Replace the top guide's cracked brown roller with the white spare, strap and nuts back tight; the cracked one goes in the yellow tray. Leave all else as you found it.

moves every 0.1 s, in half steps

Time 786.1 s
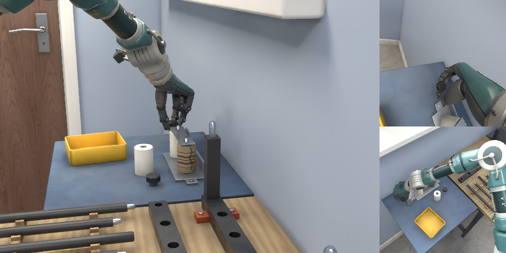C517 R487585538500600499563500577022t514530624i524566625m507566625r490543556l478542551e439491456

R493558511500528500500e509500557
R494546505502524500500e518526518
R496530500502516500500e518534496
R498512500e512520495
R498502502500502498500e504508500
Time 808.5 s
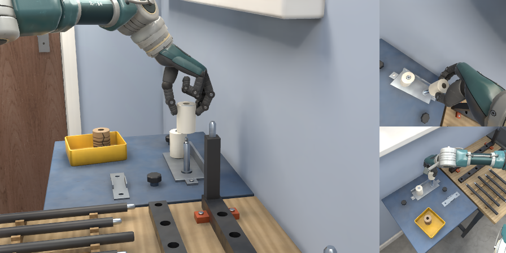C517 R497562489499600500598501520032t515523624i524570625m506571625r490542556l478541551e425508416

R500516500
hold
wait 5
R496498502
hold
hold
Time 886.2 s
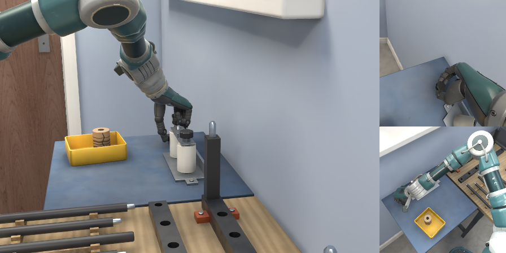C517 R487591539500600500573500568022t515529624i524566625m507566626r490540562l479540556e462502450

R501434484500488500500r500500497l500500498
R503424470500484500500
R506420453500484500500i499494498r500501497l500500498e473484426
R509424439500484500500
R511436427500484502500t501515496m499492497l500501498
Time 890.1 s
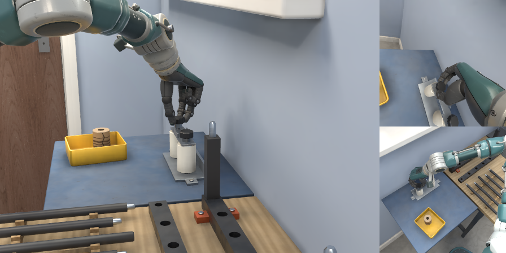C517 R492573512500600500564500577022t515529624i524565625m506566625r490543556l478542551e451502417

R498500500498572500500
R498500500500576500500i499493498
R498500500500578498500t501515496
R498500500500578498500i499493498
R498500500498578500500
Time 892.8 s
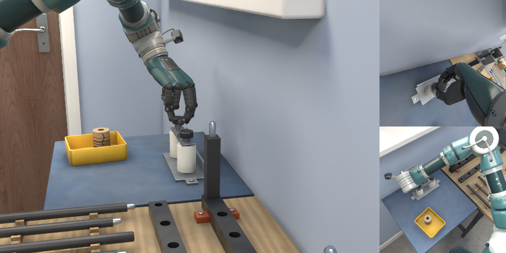C517 R492573512500600500573500432022t515528624i523565625m506565625r490543556l478542551e458490455

hold
Rt502520493i498492497m500491496
Rt501509498i499496499m500496499
Rt500499500i501500500m500501500
Rt500499500i500501500
Rt500499500i500502500m500502500
Rt500499500i500502500m500502500
Rt500497500i500504500m500504500
Rt500493500i500506500m500506500r500498504l500499504
Rt500495500r500499503l500499503
Rr500498507l501498506
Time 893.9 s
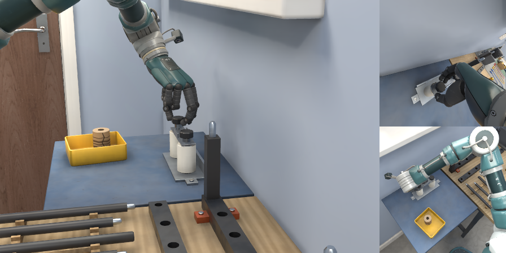C517 R492573512500600500573500432037t515521624i524572625m506572625r490542559l478541554e458490455

Rr500499504l500499503
R507498513500496500500r500500504l500500503
R521498532500492500500r500500502l500500502e514522517
R508498541500490498500r500500502e520534516
R477498538500490498500r500500502e517532509
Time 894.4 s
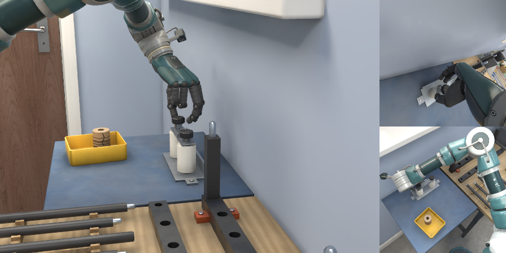C517 R495572518500600500577500436038t515520624i524573625m506573625r490541564l478540558e460494458

R450498499500490500500r500500502l501500501e506516475
R435498448500488500500r500499501e496504432
R455500426500490502500m498492498r500499501
R493502440500492502500m497484497
R532500499500490500500i497489499m499495499
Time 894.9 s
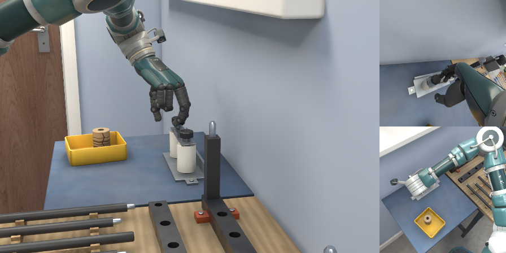C517 R487572508500600501583500444039t515520624i524575625m506573625r490540566l479539559e459496445

R555502557498490500500i499497500m500500501
R529502574498490502500m500502501
R480500550500490500500i500501500
R449496491502490498500i500501500
R444496435502490498500e493504422
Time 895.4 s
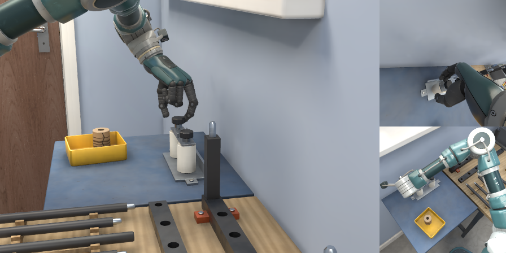C517 R490572520501600500588499453041t515520624i524573625m509580627r490540566l479539559e460495453

R470500416500490502500m498493498
R504502437498492504500m496483497
R530500503498492502500i497489499
R544502566498490500500i499497500m500499500
R517502577500490500500m500502500
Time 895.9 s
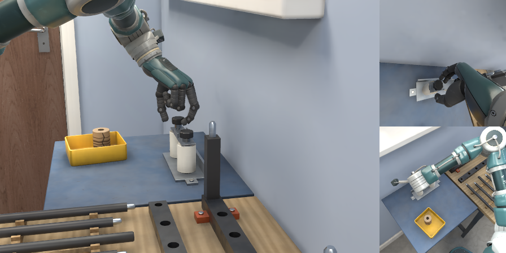C517 R492572513500600500592500461037t515520624i523572625m506571625r490540566l479539559e460497446

R474500547500490500500i500501500
R450496482502490498500m500501500
R453496428502490498500e486506417
R482502415498492500500m498493499e490522407
R513504441498492502500m497483498e492522438
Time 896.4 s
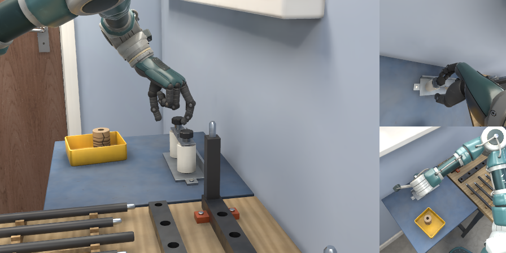C517 R487572510501600500596499471045t515520624i526583626m507578626r490540566l479539559e458498438

R531500509500490502500i497488499m499494499e504508504
R535500573498490500500i500496500m500499500e518498563
R505502580498490500500i500499500m500501500e514492569
R466500541500490500500i500501500m500502500e503492528
R453496474502490500500i500501500e491500463
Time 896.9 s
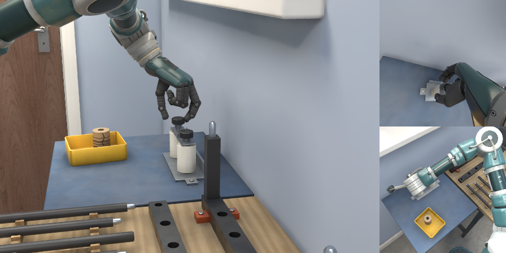C517 R489573520500600499598500480038t515520624i523572625m506573625r490540566l479539559e460497446

R467496419502490500500e482516407
R496502412498492500500m498494499e481524405
R521504444498492502500m496483498
R529502513500492502500i497489499m499493499
R523500576498490500500m499499500
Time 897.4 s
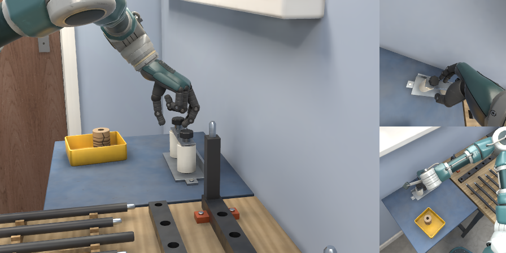C517 R491572508500600501599500489038t515520624i524573625m506572625r490540566l479539559e457500431

R493502579498490500500i500499500m500502500
R461500538500490498500i500501500
R459496468502490498500
R478496416502490500500e479528399
R510502415498492502500m498494499e481536405
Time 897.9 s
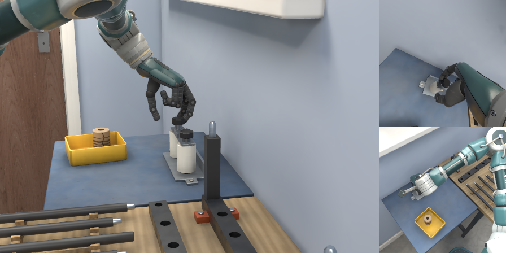C517 R487572513501600501600499501047t515520624i525577625m510587627r490540566l479539559e457499432

R530504451498492502500i498496500m496483497
R526502520500490500500i497488500m499494499
R509500579498490500500i499496500m499499500
R481500578498490500500i500499500m500502501
R457500530500490498500i500501500
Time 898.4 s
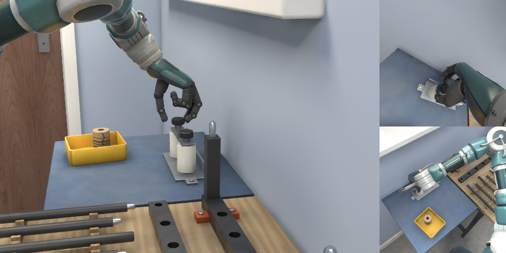C517 R490573518499600499599501510037t515520624i523572625m506572625r490540566l479539559e458499436

R464498461502490498500
R492496412502490500500e471536396
R523500418498492502500m498494498e476544410
R538504456498492502500m496484497
R524502524500492500500i497488499
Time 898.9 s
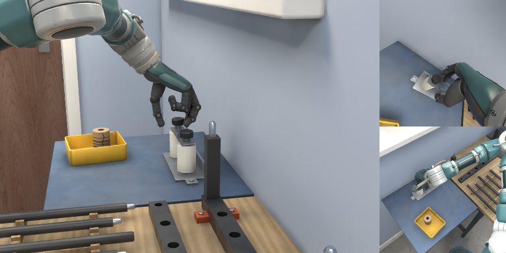C517 R491573505500600501598500520040t515520624i524576626m507574625r490540566l479539559e453505420

R497500581498492500500m500499500
R469500575498490500500i500499500
R452500524500488498500i500501500
R470498457502490498500m500501500
R504496415502490500500
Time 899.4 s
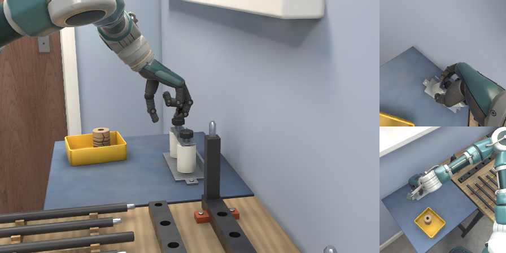C517 R485573516501600501595499530041t515520624i523573625m509578626r490540566l479539559e455502427

R535502425498492502500
R545504464498492502500m496483498e493526470
R520502524498492500500i497488499m499493499e517500531
R485500578498492500500m500499500
R458500568498490498500i500499500
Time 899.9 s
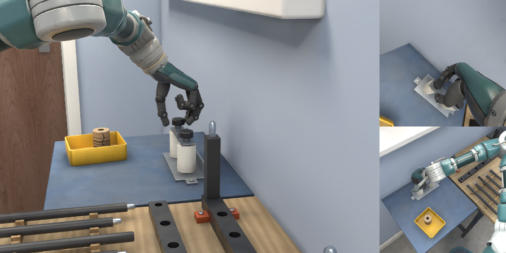C517 R491573513499600500593501538037t515520624i524572625m506572625r490540566l479539559e455504424

R449500517500490498500i500501500
R476498454502490500500m500501500
R517498418502490502500
R548502431500492500500
R554504471498492500500i499498500m496483497
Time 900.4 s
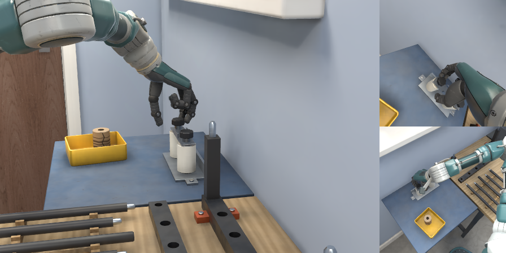C517 R490573508500600501588499548046t515520624i527583626m507579626r490540566l479539559e451508414

R518504526498492500500i496489499m498491498
R473500575498490500500i499495500m499499500e530474564
R447498561500490500500i500499500
R446498507500490500500
R484498451502490500500i500501500
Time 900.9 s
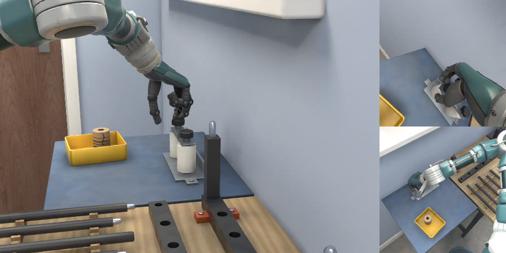C517 R485573515500600500583500556038t515520624i524572625m506573625r490540566l479539559e454505420

R529498423502490500500
R557502441498492500500
R557504481498492500500m497483497
R537504505i496488499m499492498
R513500511m500499500
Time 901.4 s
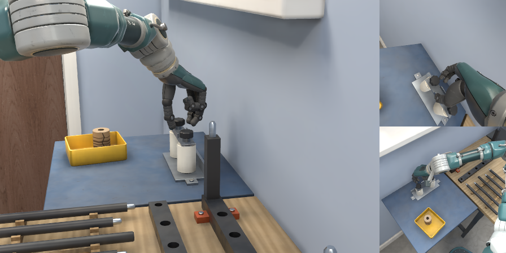C517 R495573506500600501578500563038t515520624i523574625m506572625r490540566l479539559e451510413

R501498508i500499500
hold
Ri501501500m500501500
hold
R489498509500498500500i500501500
